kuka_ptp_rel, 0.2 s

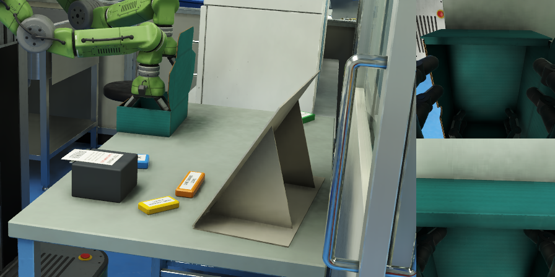R joints -19 -28 61 63 140 119 -26, 412 -83 816, 0 0 -100, -100 -8 0, 92, tips 19 -54 146, 18 54 146, -18 53 146, -18 -55 146. L joints -20 -31 70 71 124 142 -35, 405 79 907, 1 0 -100, 100 2 1, 101, tips 18 58 147, 18 -58 147, -18 -58 147, -18 58 146. Torso joints 753. Base. Camera 932 -1877 1342, -18 94 -29, 98 20 6

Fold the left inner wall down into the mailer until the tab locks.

R: GRIP(88.2)
R: SET_thumb({thumb_x -1.0, thumb_y 0.9, thumb_z -0.1})
R: SET_ring({ring_x 0.0, ring_y 1.2, ring_z 1.0})
L: PTP_REL {A1 0.10, A2 0.16, A3 -0.17, A4 -0.07, A5 0.11, A6 -0.14, A7 0.01}
